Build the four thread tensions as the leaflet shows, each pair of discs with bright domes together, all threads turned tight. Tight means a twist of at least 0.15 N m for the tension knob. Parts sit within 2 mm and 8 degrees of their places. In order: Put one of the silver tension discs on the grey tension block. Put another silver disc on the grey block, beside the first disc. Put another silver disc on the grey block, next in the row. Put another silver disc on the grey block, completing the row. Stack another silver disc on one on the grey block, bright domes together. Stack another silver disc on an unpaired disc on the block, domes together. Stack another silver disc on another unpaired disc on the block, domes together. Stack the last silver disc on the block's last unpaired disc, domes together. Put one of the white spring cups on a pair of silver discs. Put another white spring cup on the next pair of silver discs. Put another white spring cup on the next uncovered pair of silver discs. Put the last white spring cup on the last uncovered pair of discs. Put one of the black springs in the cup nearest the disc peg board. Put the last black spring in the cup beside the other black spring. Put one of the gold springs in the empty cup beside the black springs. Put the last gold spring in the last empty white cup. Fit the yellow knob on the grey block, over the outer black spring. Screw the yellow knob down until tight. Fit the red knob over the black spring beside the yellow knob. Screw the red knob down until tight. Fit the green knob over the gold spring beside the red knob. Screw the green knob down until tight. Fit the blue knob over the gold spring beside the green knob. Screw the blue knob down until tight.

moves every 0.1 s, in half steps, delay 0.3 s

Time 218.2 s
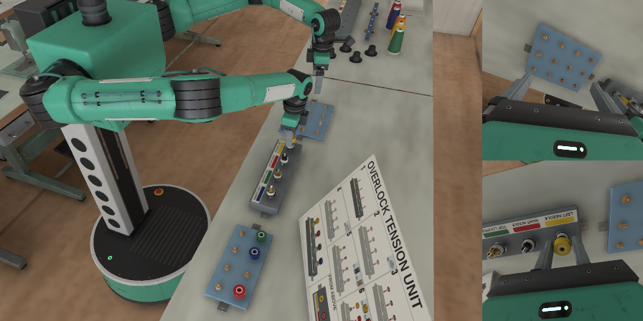C544 R537695472500600500517500599035e474610409 L564673522500600500490500401110e513618600

R498498498500390500500
R496500498500390500500
R496498498500392500500e504514502
R498498500500392500500
R498498500500392500500
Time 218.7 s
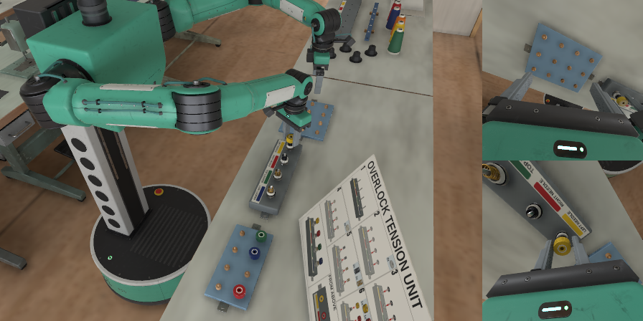C544 R537696472500600500425500566035e474615407 L564672522500600500490500401110e513618600

R496498500500392500500
R496498498500390500500
R498498498500392500500
R498500500500392500500
R498498500498390500500
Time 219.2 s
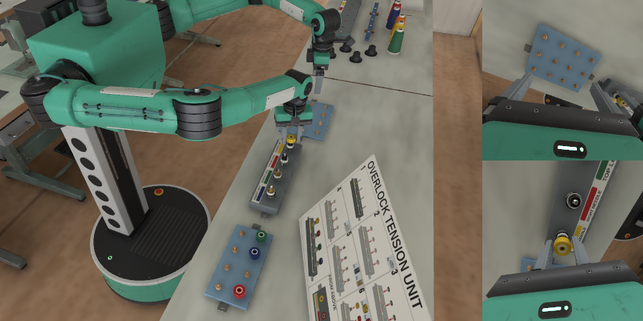C544 R537695472500600500404500471035e474618406 L564673522500600500490500401110e513618600

R496498500498390500500
R496498500500392502500
R496498498500392502500
R498498498500392500500e502504504
R498498498500398500500
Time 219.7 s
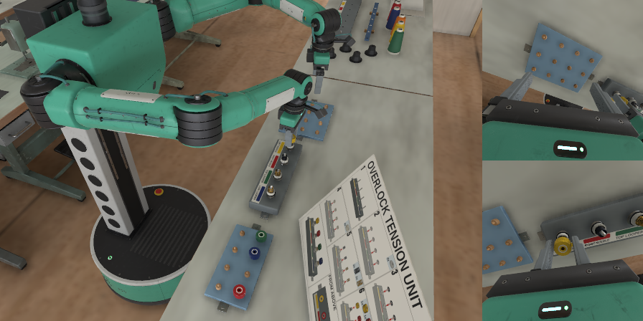C544 R537696472500600500475500403035e474622405 L564672522500600500490500401110e513618600

R496498500500436500500
R496498500500478500500
hold
R498498498500500500495
hold
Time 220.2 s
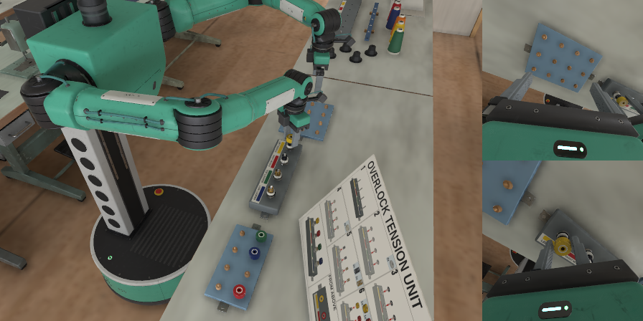C544 R537696472500600500551500414035e474622405 L564672522500600500490500401110e513619600

hold
R496498500500502500495
hold
R496498500500500500495
hold
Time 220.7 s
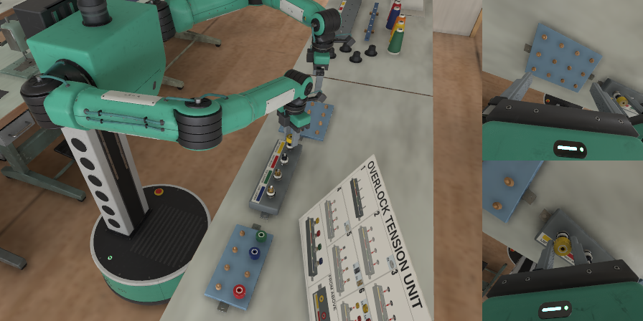C544 R537696472500600500551500414028e474622405 L564672522500600500490500401110e513619600

hold
R496498500500544498500
R496498500500590498500
R496498500500608500500
R496498500500610500500
R498498500500610498500
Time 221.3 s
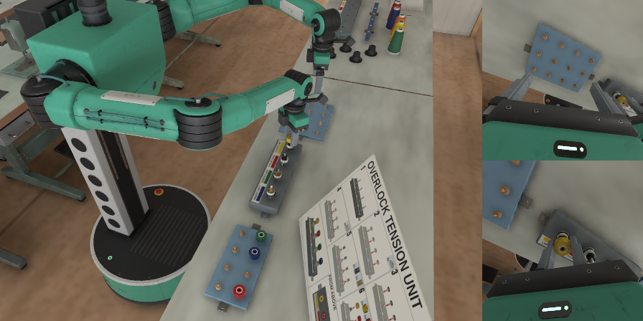C544 R537696472500600500521500402028e474622405 L564673522500600500490500401110e513618600

R498498500500608498500e501488508
R496498500500608498500
R496498500500610500500
R496498500500610500500
R496498500500608498500
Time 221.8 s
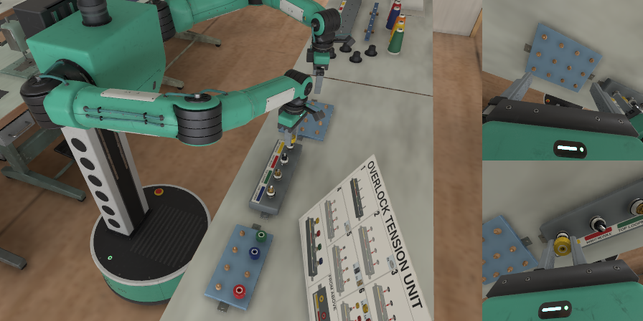C544 R537696472500600500428500431028e475619406 L564672522500600500490500401110e513618600

R496498500500608498500
R496498500500608498500
R496496500500610498500e501486510
R496496500500610498500
R496496500500608498500
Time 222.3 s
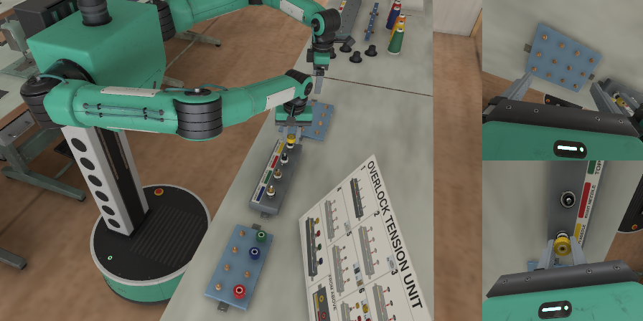C544 R537696472500600500403500525028e475617407 L564673522500600500490500401110e513618600

R496496500500608498500
R496496500500610498500e499486508
R496496500500610498500
R496496500500608498500
R496496500500608498500e503484516
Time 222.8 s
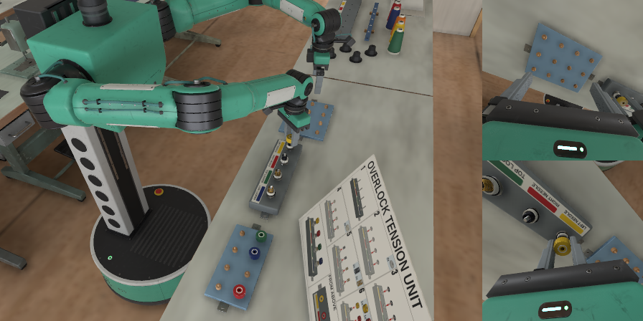C544 R537696472500600500471500596028e474613409 L564672522500600500490500401110e513618600

R496496502500608500500
R496496502500608500500
R496496502500608500500
R496496502500610498500
R496496502500608498500e501480520
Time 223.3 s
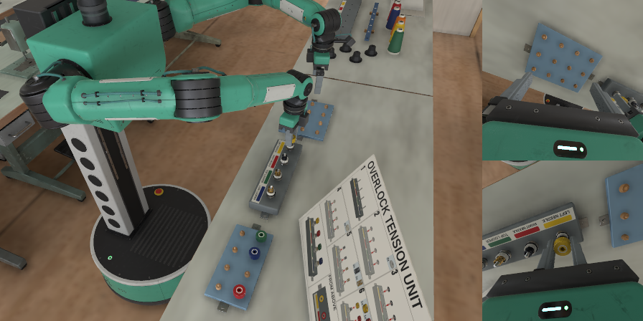C544 R537696472500600500566500575028e474608411 L564673522500600500490500401110e513618600

R496496502502608498500
R496496502502608498500
R498496502502602500510
R498496502500564500508
R498496500500524498500
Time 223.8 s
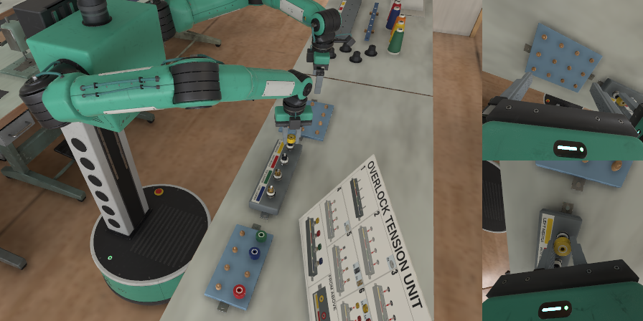C544 R537696472500600500599500483028e474602415 L564673522500600500490500401110e513618600

hold
hold
hold
hold
hold
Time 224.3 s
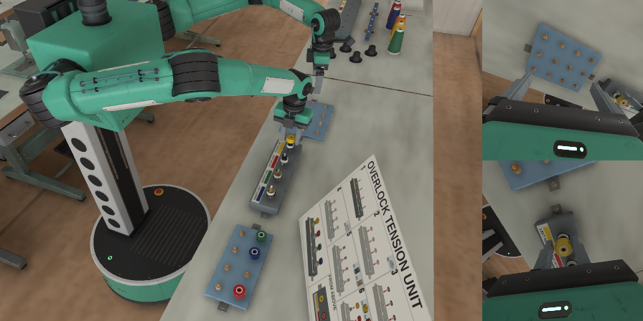C544 R537696472500600500589500455036e474600417 L564672522500600500490500401110e513618600

hold
R496498498500454500500
R496498498500408500500
R496498498498392500500
R498498500498392500500
R498498500500392502500
R496500498500390502500
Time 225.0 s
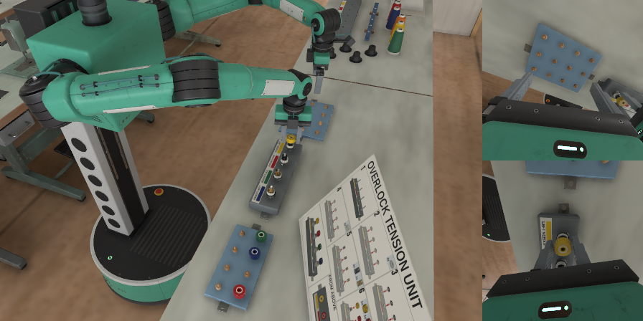C544 R537696472500600500600500508036e474603414 L564672522500600500490500401110e513618600

R496500498500390500500
R496498498500392500500
R498498498500392500500e502518496
R498498498500390500500
R496498500500390500500
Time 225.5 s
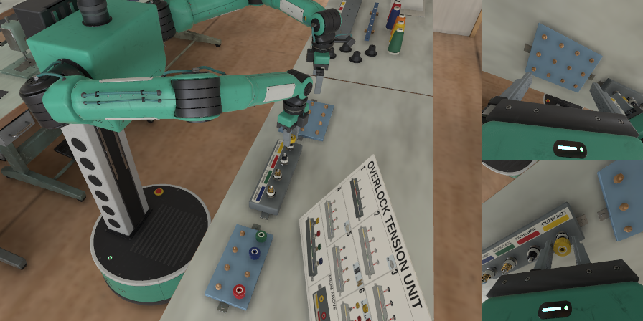C544 R537696472499600500546500589036e474610410 L564672522500600500490500401110e513618600

R496498500500392500500
R498498500500392500500
R498500500500392500500
R498500498500390500500
R496498498500390500500
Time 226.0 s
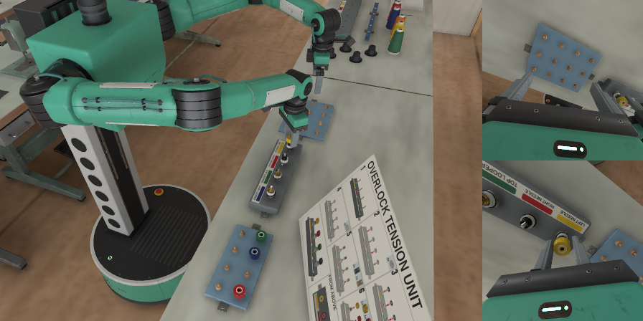C544 R537696472500600500448500585036e475614408 L564672522500600500490500401110e513618600

R496498498500392500500
R496498500500392500500
R498498500500390500500
R498498500500390502500
R496498498500392502500e502508504
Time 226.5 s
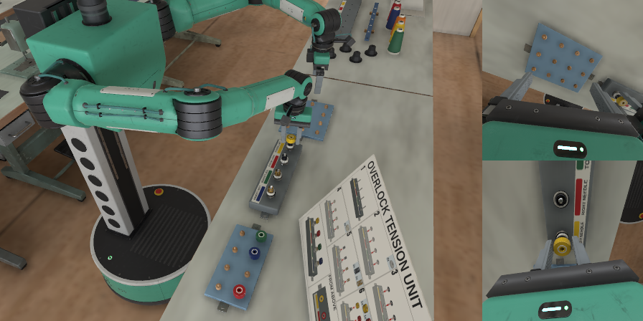C544 R537696472500600500400500500036e475618406 L564672522500600500490500401110e513618600

R496498498500392500500
R498496500500390500500
R498498500500390500500
R498498500500392500500
R496500498500392500500
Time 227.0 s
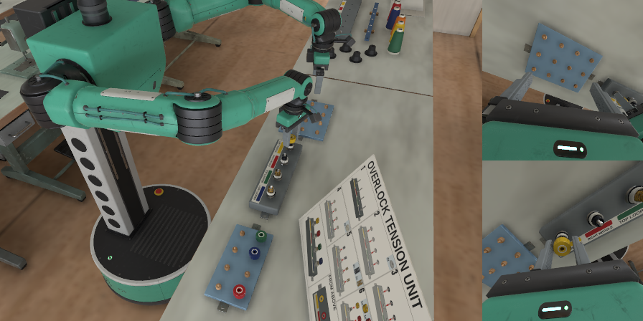C544 R537696472500600500448500415036e474620406 L564672522500600500490500401110e513618600

R496498498500390500500
R496498500500398500500
R498498500498436500500
R498498498
R498498498500496500500
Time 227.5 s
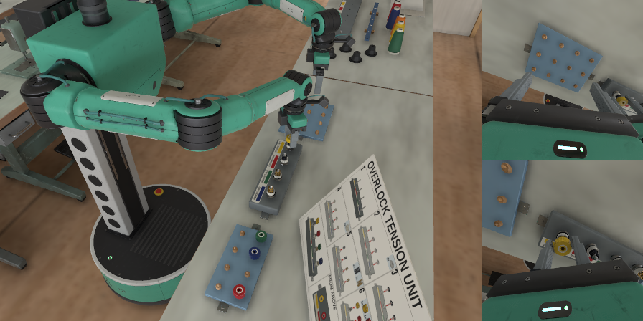C544 R537696472500600500544500410036e474623405 L564672522500600500490500401110e513618600

R496498498500500500495
hold
R498498500500500500495
R498498500
R498498500500500500495
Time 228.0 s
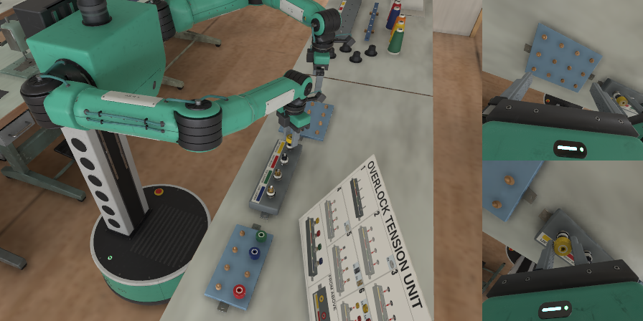C544 R537696472500600500553500415031e474623405 L564672522500600500490500401110e513618600

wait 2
R498498500502546498500
R498498500500592498500
R498498500500608500500e500490506
R498498500500608498500
R498498500500610498500
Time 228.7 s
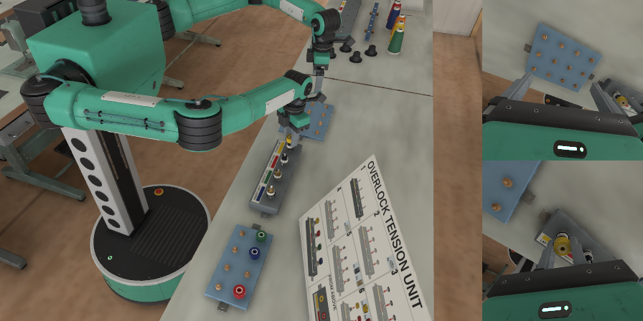C544 R537696472500600500532500405028e474623405 L564672522500600500490500401110e513618600

R498498500500610498500
R498498498500610498500
R498498498500610498500
R498498498500610498500e501488508
R498498498500608498500
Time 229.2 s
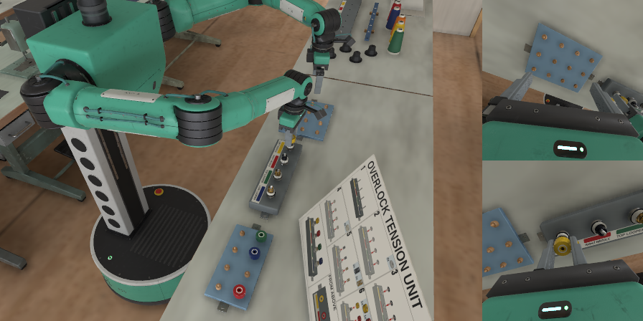C544 R537696472500600500436499423028e475620406 L564672522500600500490500401110e513618600

R498498498500608498500
R496498498500610498500
R496498498500610498500
R496498498500610498500
R496498498500610498500e501484510
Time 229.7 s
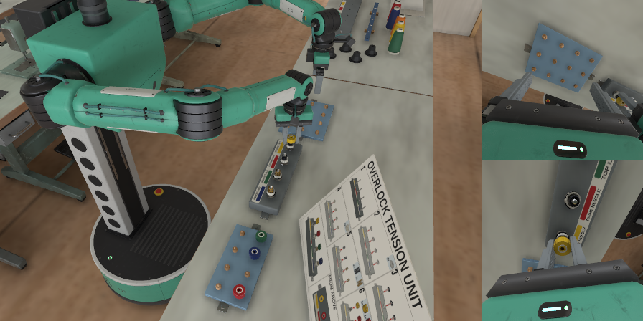C544 R537696472499600500401499514028e475617407 L564672522500600500490500401110e513618600

R496498500500608498500
R496496500500608498500
R496496500500610498500
R494496500500610500500
R494496500500608500500
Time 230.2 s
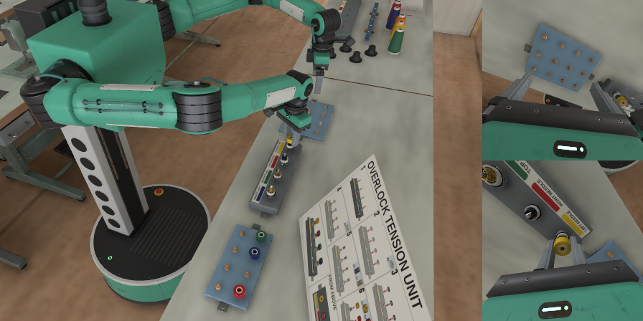C544 R538696472500600501461499592028e475613408 L564673522500600500490500401110e513618600

R494496500500608500500e503482518
R496496502500610500500
R496496502500610500500
R496496502500608500500
R496496502500608498500
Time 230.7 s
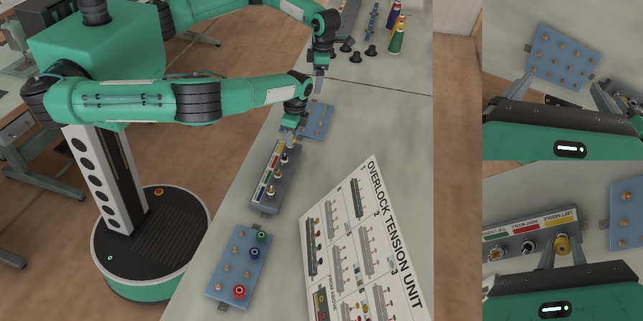C544 R537696472500600500558500581028e474608411 L564673522500600500490500401110e513618600

R496496504500610498500
R496496504500610498500
R498496504502602498510
R498496504502564498508
R498496500500522500500
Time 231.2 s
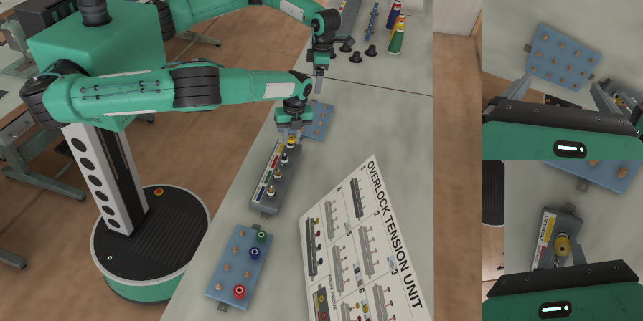C544 R537696472500600500600500492028e474603415 L564672522500600500490500401110e513618600

hold
hold
hold
R496498500
hold
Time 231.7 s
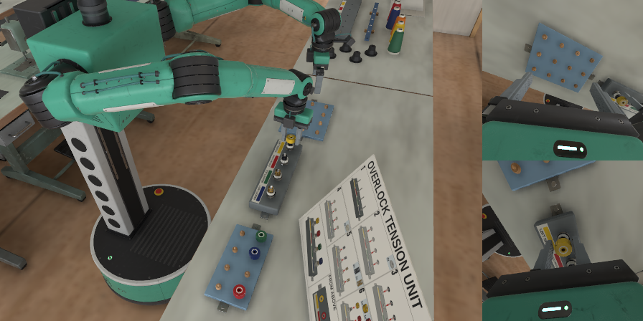C544 R537696472500600500589500455036e474601416 L564672523500600500490500401110e513618600

hold
hold
R498498498500454500500
R498498498500408500500
R496500498500392500500
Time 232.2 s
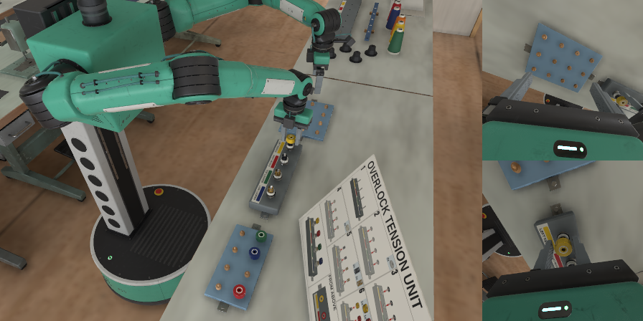C544 R537696472500600500590500456036e474601416 L564672522500600500490500401110e513618600

R496500498500392500500
R498498498500390500500e503522492
R498498500500388500500
R496498500500390500500
R496498500500390500500
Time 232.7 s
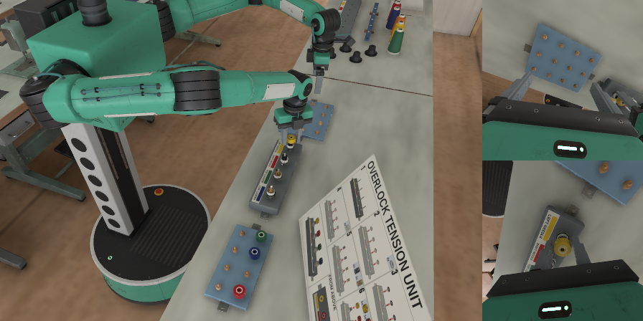C544 R537696472499600500588500547036e474607412 L564673522500600500490500401110e513619600

R496498498500390500500
R498498498500390500500
R498500498500390500500
R498498500500390500500
R496498500500390500500
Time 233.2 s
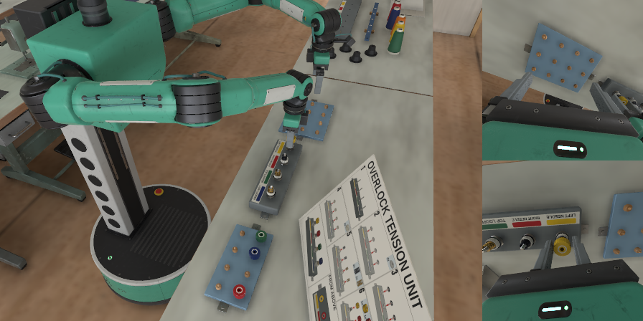C544 R537696472499600500505500600036e475612409 L564672522500600500490500401110e513619600

R496498500500390500500
R496498498500388500500
R496500498500388500500e502512500
R498500498500390500500
R498498500500390500500
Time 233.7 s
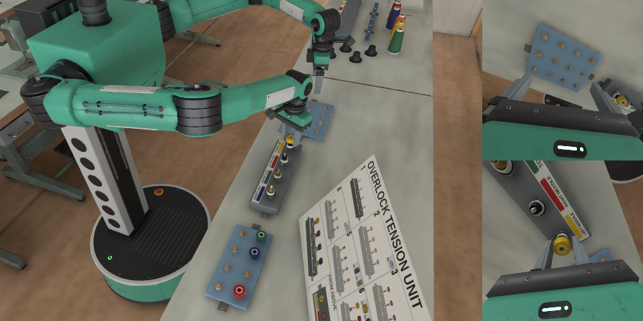C544 R537696472500600500416500555036e475617407 L564672522500600500490500401110e513619600

R498498498500390500500
R496498498500390502500
R496498500500390502500
R498498500500390500500
R498498500500390500500
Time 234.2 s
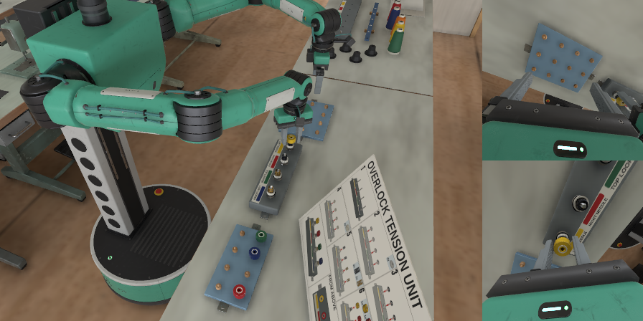C544 R537696472500600500410500456036e475619406 L564673522500600500490500401110e513618600

R496498500500390500500
R496498498500390500500
R496498498500396500500
R498498500500434500500
hold
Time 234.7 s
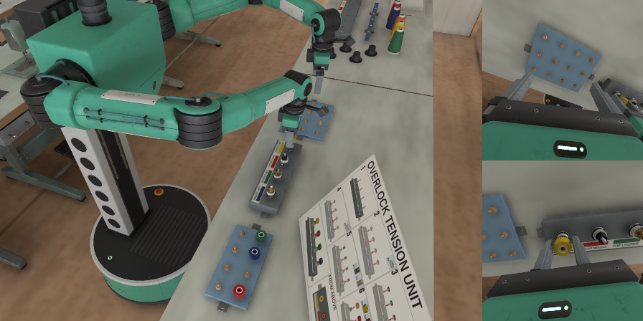C544 R537696472500600500491500400036e474623405 L564672522500600500490500401110e513618600

hold
R496498498500500500495
hold
R498498498500500500495
hold
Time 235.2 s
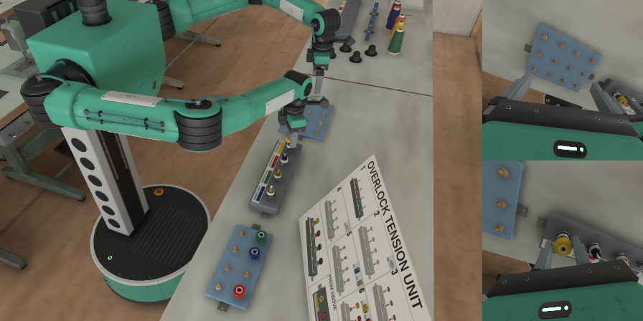C544 R537696472500600500521500402031e474623405 L564672522500600500490500401110e513618600

R498498500500500500495
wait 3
R498498500500546500500e501492508
R498498500500592500500
R498498500500608498500
R498498498500608498500
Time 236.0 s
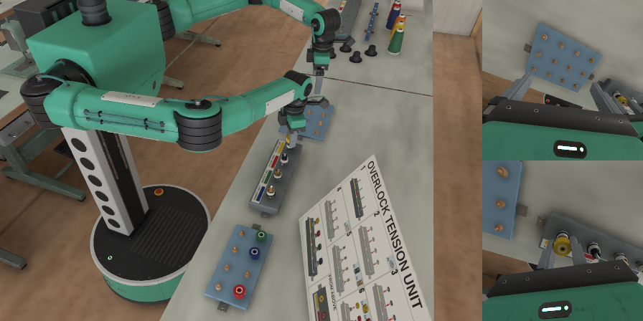C544 R537696472500600500517500401028e474622405 L564672522500600500490500401110e513619600

R498498498500610500500
R498498498500610500500
R498498498500610498500
R498498498500610498500
R496498498500610498500
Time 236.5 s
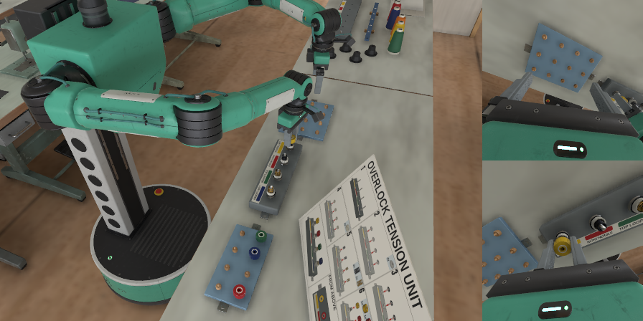C544 R537696472500600500425500433028e475620406 L564672523500600500490500401110e513619600

R496498498500610498500e503484510
R496498498500610498500
R496498498500608498500
R496498498500608498500
R496498498500610500500
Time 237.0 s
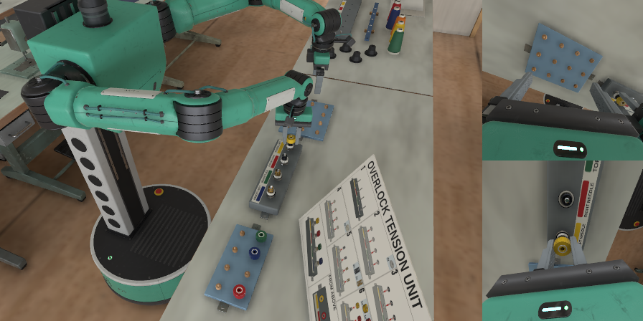C544 R537696472500600500404500529028e475617407 L564672522500600500490500401110e513618600

R496498500500610500500
R496498500500610500500
R496498500500610500500e501482514
R494498500500610498500
R496496500500610498500
